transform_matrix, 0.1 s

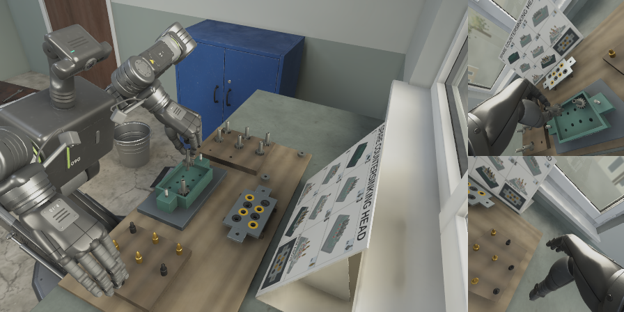R 549 -354 166, 0 0 -100, 100 -1 0, 96, tips 15 -12 123, 21 106 124, 4 106 125, -13 107 122, -28 104 102. L 519 -4 160, 1 23 -97, -100 -8 -3, 1, tips 15 -34 125, 16 -57 126, 6 -44 69, -10 -41 61, -22 -40 56. Base. Camera 875 -550 633, -31 74 -60, 91 42 5
right matrix: 0.007 1.000 0.002 0.549 1.000 -0.007 0.001 -0.354 0.001 0.002 -1.000 0.166; gripper: 0.096; thumb: 0.015 -0.012 0.123; index: 0.021 0.106 0.124; middle: 0.004 0.106 0.125; ring: -0.013 0.107 0.122; little: -0.028 0.104 0.102
left matrix: 0.085 -0.996 0.014 0.519 -0.969 -0.079 0.233 -0.004 -0.231 -0.033 -0.972 0.160; gripper: 0.001; thumb: 0.015 -0.034 0.125; index: 0.016 -0.057 0.126; middle: 0.006 -0.044 0.069; ring: -0.010 -0.041 0.061; little: -0.022 -0.040 0.056
base: 0.000 0.000 0.000

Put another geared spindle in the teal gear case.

right matrix: 0.007 1.000 0.001 0.549 1.000 -0.007 0.000 -0.354 0.000 0.001 -1.000 0.166
left matrix: 0.109 -0.994 0.018 0.522 -0.964 -0.101 0.248 -0.019 -0.244 -0.044 -0.969 0.140; gripper: 0.000; thumb: 0.015 -0.038 0.124; index: 0.016 -0.054 0.125; middle: 0.006 -0.043 0.070; ring: -0.010 -0.041 0.062; little: -0.021 -0.040 0.055
